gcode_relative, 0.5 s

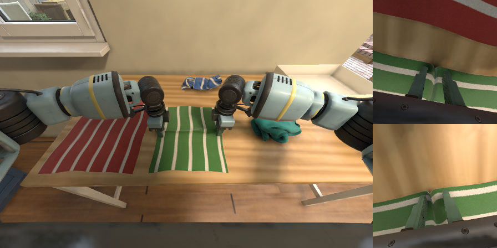R 538 -140 814, 0 1 -100, -100 0 0, 30. L 531 110 814, 0 0 -100, 100 -1 0, 29. Base. Head 0 50. Camera 208 0 1250, 64 0 -77, 0 -100 0

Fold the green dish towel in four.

T1 G91 G1 X-0.3 Y0.7 Z-0.9 A0.0 B0.0 C0.0 S25.6
T2 G91 G1 X-0.9 Y0.0 Z1.0 A0.0 B0.0 C0.0 S25.4
